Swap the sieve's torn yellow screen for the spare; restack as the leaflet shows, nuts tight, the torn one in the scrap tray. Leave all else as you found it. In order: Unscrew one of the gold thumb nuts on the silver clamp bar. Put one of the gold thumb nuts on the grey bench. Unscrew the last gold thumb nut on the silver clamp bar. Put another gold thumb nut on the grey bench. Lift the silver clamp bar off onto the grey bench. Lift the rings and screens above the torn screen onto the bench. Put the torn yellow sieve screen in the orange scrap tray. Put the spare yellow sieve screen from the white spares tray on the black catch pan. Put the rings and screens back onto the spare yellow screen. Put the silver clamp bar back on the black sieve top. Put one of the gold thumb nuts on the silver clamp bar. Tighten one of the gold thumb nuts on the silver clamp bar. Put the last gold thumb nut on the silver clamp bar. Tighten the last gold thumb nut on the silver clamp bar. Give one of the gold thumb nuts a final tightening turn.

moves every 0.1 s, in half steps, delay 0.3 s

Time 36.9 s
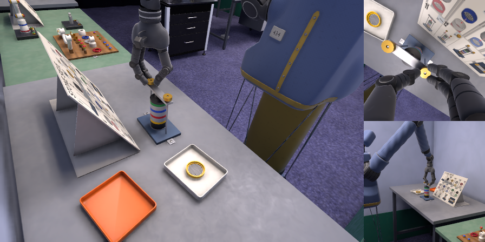C541 R486586404500600500404500528014t500480676i515516678m485517678e505434495

Rt500499500i500501500m500501500e469526516
Rt500498500i500502500m500502500e476520511
R504492499500506500500t500497500i500503500m500503500e474522510
R505492497500530500500t500496500i500504500m500504500e465532515
R502494498500560500500t500495500i500508500m500507500
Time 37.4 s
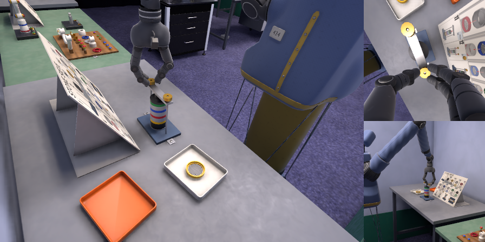C541 R485586404500600500402500481016t500478677i515517678m485517678e498439499

R502496498502580500500t500497500i500507500m500507499
R502496498502590500500i500504500m500504500
R503498496502594500500e475526504
R502498498500594500500m500499500
R502498498500596500500e479524505
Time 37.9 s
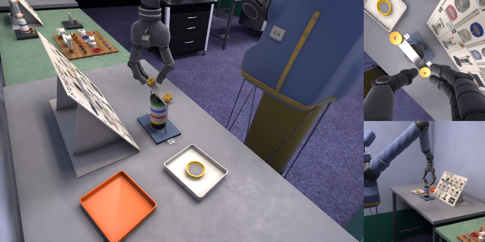C541 R486585404500600500402500521029t500473677i515525679m485525678e491446503

R502500500502596500500
R502498498502596500500
R502498498502596500500e479526505
R502498500502596500500
R502496500502596502500e483522506
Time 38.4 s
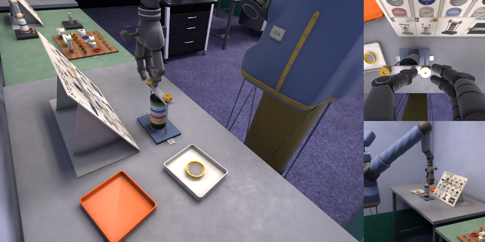C541 R485585404500600500457500590031t500473677i515526678m485526678e486452505

R502498500500596502500
R502498500500594500500e481524505
R500498500502596500500
R502498500502596500500e484522502
R502500500500594500500
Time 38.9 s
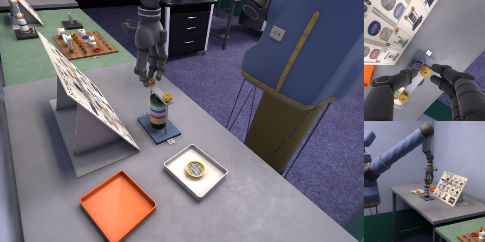C541 R485585404500600500546500589030t500473677i515526678m485526678e481459507

R504496501500594500500e485522506
R504498503502596500500
R504498501502596500500e486522502
R502498500502596500500
R504496501500594500500e487522504
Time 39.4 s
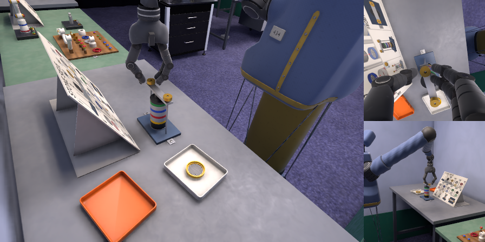C541 R485585404500600500598500517030t500473677i515526678m485526678e477464509

R504498501500594500500
R504498501502596500500e488522502
R504500501502596500500
R506502501502596500500e488522502
R506502501500594500500
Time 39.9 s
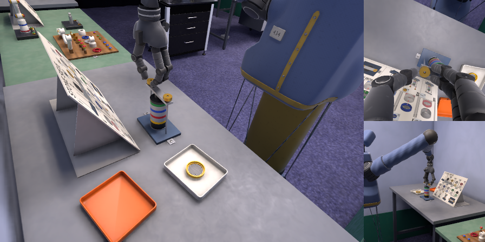C541 R485585404500600500574500432030t500473677i515526678m485526678e473469510

R504500499500596500500e488522502
R504500499502588500500t500505500i500494500m500495500e500498498
R504500499502572500500e510480497
R504496499500546500500t500505500i500494500m500495500
R504496501500518500500t500505500i500494500m500495500
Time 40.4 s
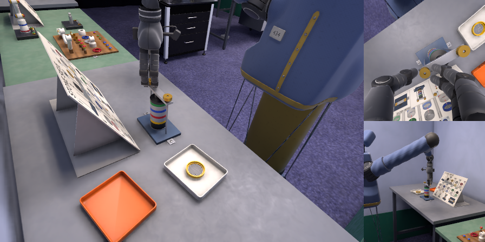C541 R485586405500600500491500400030t500473677i515526678m485526678e471474510

Rt500500499i500494500m500495500
Rt500499500i500494500m500499500
Rt500505498i500497498m500497498
Rt500513496i500493497m500492497
Rt500519493i500489494m500487495
